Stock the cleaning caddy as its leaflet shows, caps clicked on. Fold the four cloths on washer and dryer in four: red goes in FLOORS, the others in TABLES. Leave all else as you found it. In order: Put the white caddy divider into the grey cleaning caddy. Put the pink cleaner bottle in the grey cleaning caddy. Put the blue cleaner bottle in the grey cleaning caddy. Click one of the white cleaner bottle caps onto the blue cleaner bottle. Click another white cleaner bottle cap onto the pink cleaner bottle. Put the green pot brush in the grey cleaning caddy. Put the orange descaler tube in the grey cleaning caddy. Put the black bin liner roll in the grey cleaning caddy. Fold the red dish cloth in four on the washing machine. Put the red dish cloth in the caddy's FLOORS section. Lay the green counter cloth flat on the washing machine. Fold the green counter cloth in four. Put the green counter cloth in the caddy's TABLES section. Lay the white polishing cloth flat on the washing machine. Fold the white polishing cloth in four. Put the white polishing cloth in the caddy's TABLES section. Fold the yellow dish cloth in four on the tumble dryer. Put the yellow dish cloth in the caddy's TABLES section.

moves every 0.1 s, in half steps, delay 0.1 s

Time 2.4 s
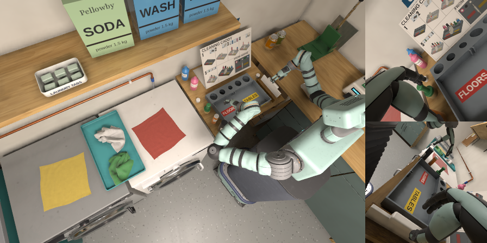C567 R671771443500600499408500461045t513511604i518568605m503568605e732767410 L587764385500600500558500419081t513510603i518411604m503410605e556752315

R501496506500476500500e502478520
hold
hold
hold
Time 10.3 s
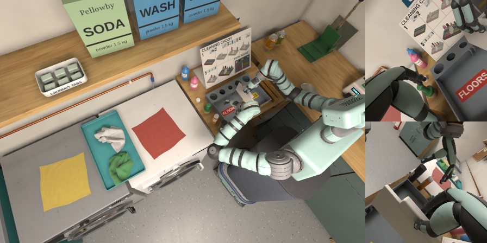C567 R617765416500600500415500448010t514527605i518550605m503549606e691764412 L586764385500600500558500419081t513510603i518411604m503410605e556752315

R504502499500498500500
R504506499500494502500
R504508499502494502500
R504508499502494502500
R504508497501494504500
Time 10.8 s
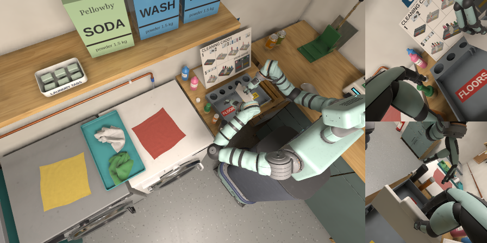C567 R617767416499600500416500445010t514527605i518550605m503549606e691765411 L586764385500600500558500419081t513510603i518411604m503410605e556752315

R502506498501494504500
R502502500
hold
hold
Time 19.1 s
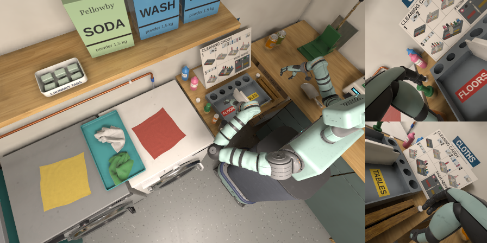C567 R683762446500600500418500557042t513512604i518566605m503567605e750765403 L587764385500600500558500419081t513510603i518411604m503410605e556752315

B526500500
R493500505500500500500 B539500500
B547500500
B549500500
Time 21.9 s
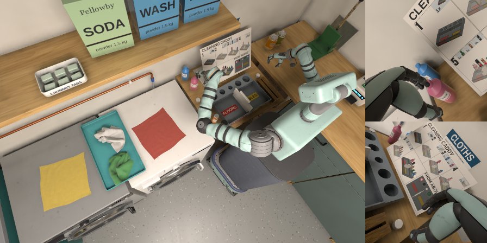C567 R666762470500600500418500557042t513512604i518566605m503567605e732765428 L543768439501600499558499419048t513486606i518429607m504423605e542748351

L466524543
L480532524t500503499
L495536505
L500538498
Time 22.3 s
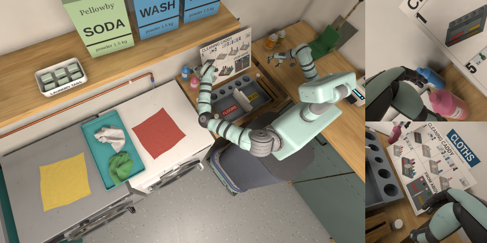C567 R666762470500600500418500557042t513512604i518566605m503567605e732765428 L535773449500600499558499419072t513503604i518419605m504418605e545746357

L500538498
L500538498
L499536496
L501520496
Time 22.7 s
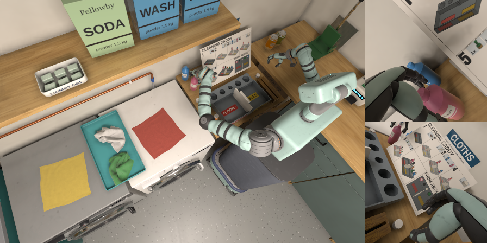C567 R666762470500600500418500557042t513512604i518566605m503567605e732765428 L535782449500600500558500419072t513503604i518419605m504418605e546750356

L502504498
hold
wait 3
L499496496
L499494494
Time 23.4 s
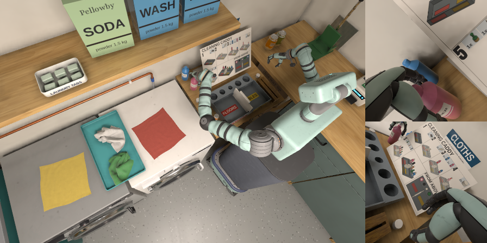C567 R666762470500600500418500557042t513512604i518566605m503567605e732765428 L535785449500600500558500419072t513503604i518419605m504418605e547751355

hold
hold
hold
Lt500494500i500507500m500505500
hold
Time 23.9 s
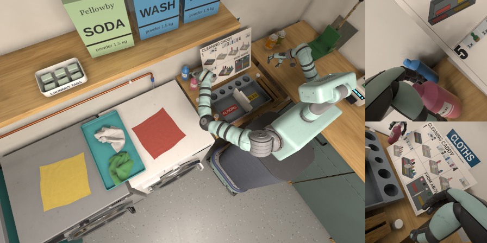C567 R666762470500600500418500557042t513512604i518566605m503567605e732765428 L535785448500600500558500419072t513503604i518419605m504418605e546751355

Li500506500m500505500
Lt500495500i500506500m500505500
Lt500495500i500506500m500505500
Lt500495500i500506500m500505500
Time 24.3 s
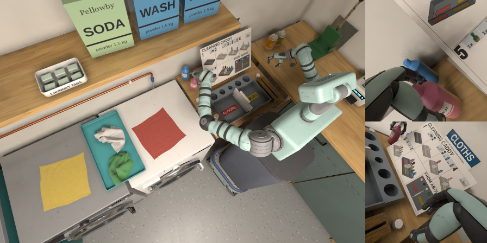C567 R666762470500600500418500557042t513512604i518566605m503567605e732765428 L535785448500600500558500419057t513496604i518427605m504425605e546751355

Lt500495500i500500501m500505500
Lt500495500i500498500m500505500
Lt499500500m500505500
Lt499500500m499500500
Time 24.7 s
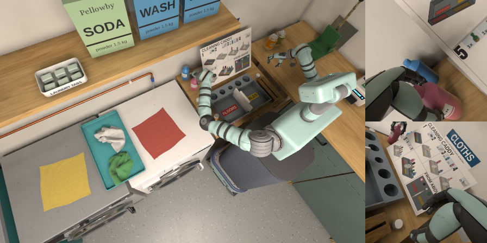C567 R666762470500600500418500557042t513512604i518566605m503567605e732765428 L535785448500600500558500419050t513491604i518428605m504430605e546751355

Lt500494500i500504500m500502500
Lt501486499i500508500m500503499
Lt501482498i500511500m500505499
Lm500506499
Lt501483498i499511499m500508499
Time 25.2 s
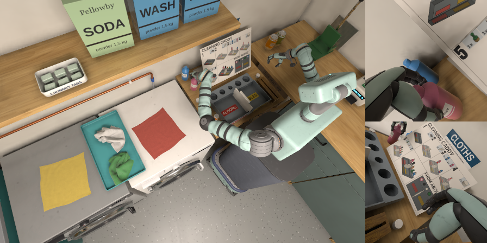C567 R666762470500600500418500557042t513512604i518566605m503567605e732765428 L535785448500600500558500419046t513489605i518431605m503431605e546751355

hold
hold
Li500510499
hold
L500492498
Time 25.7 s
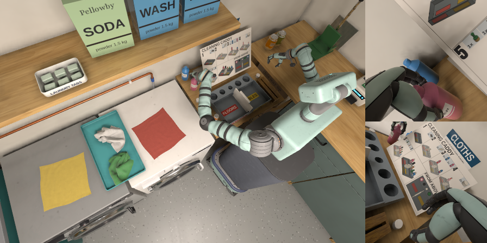C567 R666762470500600500418500557042t513512604i518566605m503567605e732765428 L535785448500600500558500419045t513489605i517431605m503432605e546751355

L500482498
L502474498
L502472498
L504466491
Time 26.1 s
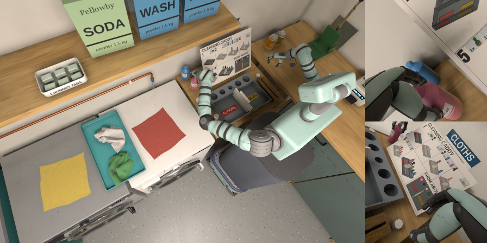C567 R666762470500600500418500557042t513512604i518566605m503567605e732765428 L535782449500600500558500419045t513489605i518431605m503432605e546750355

L511460482
L516458477t500483497
L515456475
L523464471
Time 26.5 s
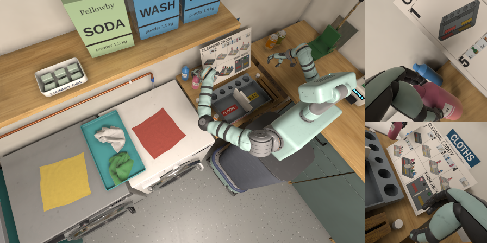C567 R666762470500600500418500557042t513512604i518566605m503567605e732765428 L538774445500600500558500419045t513489605i518431605m503432605e544749354

L536480466
L546492465
L550494464
L550494462
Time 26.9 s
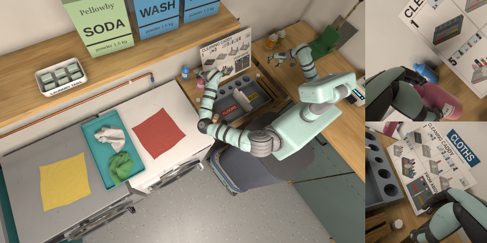C567 R666762470500600500418500557042t513512604i518566605m503567605e732765428 L546771438500600500558500419045t513489605i518431605m503432605e544751351

L550494462
L550496462
L550496464
L547500468
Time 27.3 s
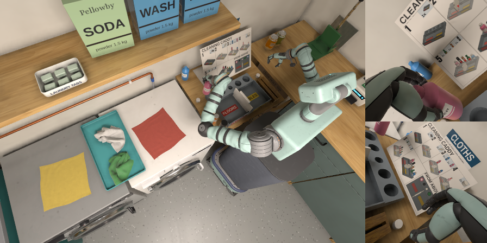C567 R666762470500600500418500557042t513512604i518566605m503567605e732765428 L557770430500600500558500419045t513489605i518431605m503432605e545755347

L544504477
L541510482
L540510484
L530506488
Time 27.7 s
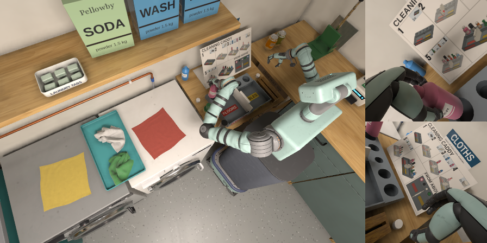C567 R666762470500600500418500557042t513512604i518566605m503567605e732765428 L566772426500600500558500419045t513489605i518431605m503432605e547759347

L515502493
hold
hold
L496498501500500498500
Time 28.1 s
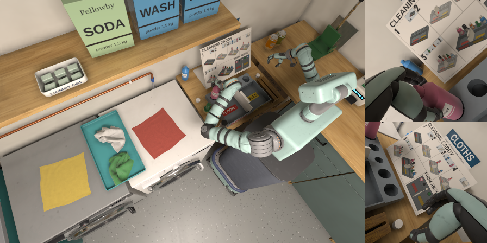C567 R666762470500600500418500557042t513512604i518566605m503567605e732765428 L569773425500600500558500419045t513489605i518431605m503432605e549761347

L496502503499500496500
L498504500
L500506498
L499506496
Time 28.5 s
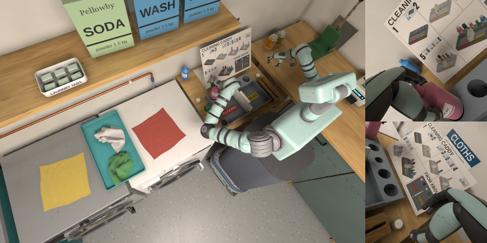C567 R666762470500600500418500557042t513512604i518566605m503567605e732765428 L569775426502600499558498419045t513489605i518431605m503432605e549761347

L499506496
L500506498
L500506498
hold
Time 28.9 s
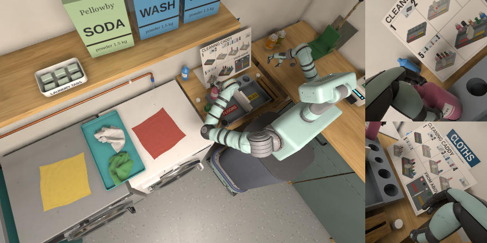C567 R666762470500600500418500557042t513512604i518566605m503567605e732765428 L568777426502600499558498419045t513489605i518431605m503432605e549762346

hold
hold
L499502496
L499510496
L501514496
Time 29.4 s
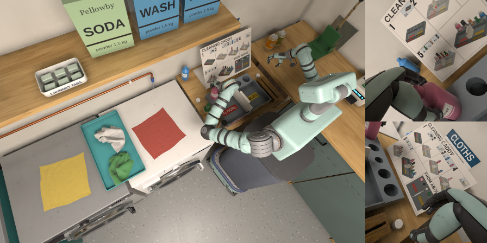C567 R666762470500600500418500557042t513512604i518566605m503567605e732765428 L568778426502600499558499419045t513489605i518431605m503432605e549762345

L501512496
L500510498
L500512498
L502510498
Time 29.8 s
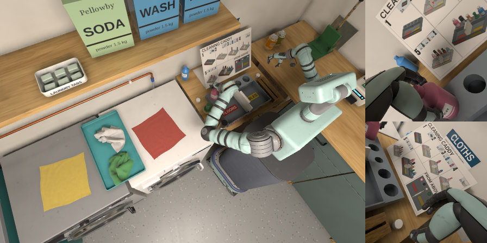C567 R666762470500600500418500557042t513512604i518566605m503567605e732765428 L569782426502600499558498419045t513489605i518431605m503432605e549763344

L501506496
hold
hold
L498500498
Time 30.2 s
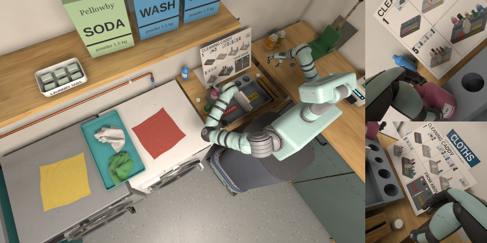C567 R666762470500600500418500557042t513512604i518566605m503567605e732765428 L569784425502600500558499419045t513489605i518431605m503432605e550764343

hold
L498502498t500487498i500507499m501505499
Lt500496500i500502500m500502500
Lt500501500i500499500m500499500
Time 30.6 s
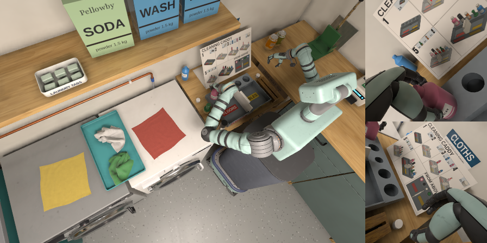C567 R666762470500600500418500557042t513512604i518566605m503567605e732765428 L569784426502600500558499419045t512490604i518432605m503432605e550764343

Li500498500m500498500
Lt500501500i500498500m500497500
Lt500501500i500497500m500497500
Lt500505500i500494500m500494500
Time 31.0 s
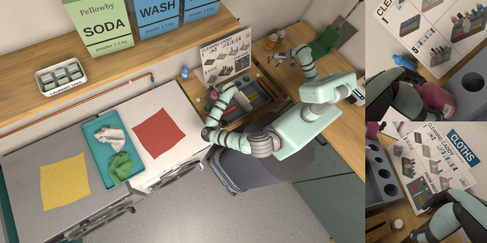C567 R666762470500600500418500557042t513512604i518566605m503567605e732765428 L569784426502600499558498419050t512492604i518430605m503430605e550764343

Lt500511500i500489500m500490500
Li500492500
Lt500506500
Lt500501500
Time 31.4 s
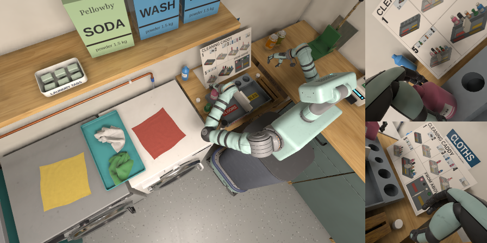C567 R666762470500600500418500557042t513512604i518566605m503567605e732765428 L569784426502600499558499419068t512501605i518420605m503421605e550764343

hold
hold
L502476498
L502456498e493482516
L500450498
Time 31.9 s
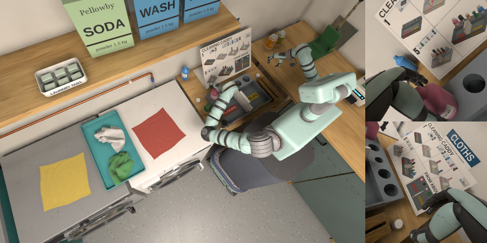C567 R666762470500600500418500557042t513512604i518566605m503567605e732765428 L569781426502600499558499419071t512503605i518420605m503420605e550764344

L499450496
L499450496
L496452499500502500500
L480464500502512502500
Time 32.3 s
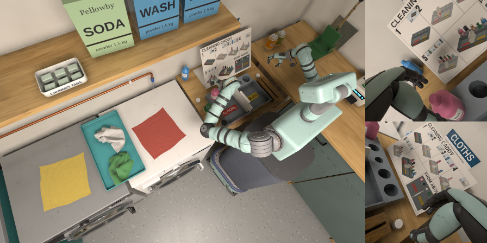C567 R666762470500600500418500557042t513512604i518566605m503567605e732765427 L568771426502600499558499419071t512503605i518420605m503420605e548760347

L459476500507522505500
L449480500509526504500
L449480502509526504500
L449480502507526505500
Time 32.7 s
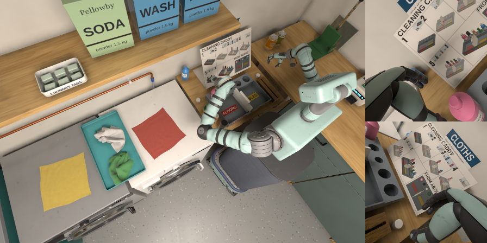C567 R666762470500600500418500557042t513512604i518566605m503567605e732765427 L560766426499600504544504410071t512503605i518420605m503420605e543756344

L452482503507528507500
L459488510507528513500
L467496517504526520500
L469500520502526522500
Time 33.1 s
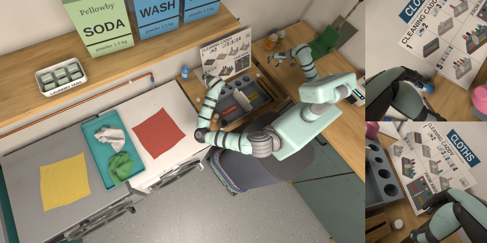C567 R666762470500600500418500557042t513512604i518566605m503567605e732765427 L550763429493599509524511403071t512503605i518420605m503420605e539754338

L471502520502526522500
L471502518502526522500
L471500518502526522500
L471500518502526522500
